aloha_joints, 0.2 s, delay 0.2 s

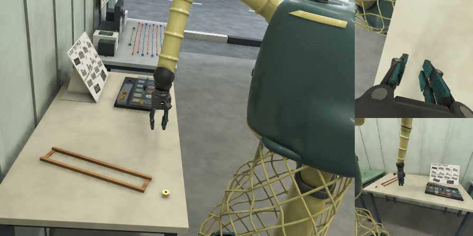R joints 121 -11 27 116 -72 -18 149, 546 59 100, 0 0 -100, 81 59 0, 38. Torso joints 846. Base. Camera -5 1194 835, 33 -81 -48, -89 -44 13
[2.105, -0.193, 0.466, 2.021, -1.264, -0.317, 2.599, 0.34, 0.846, 0.000, 0.000, 0.000]

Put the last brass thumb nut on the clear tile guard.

[2.053, -0.191, 0.584, 2.022, -1.414, -0.430, 2.526, 0.34, 0.846, 0.000, 0.000, 0.000]
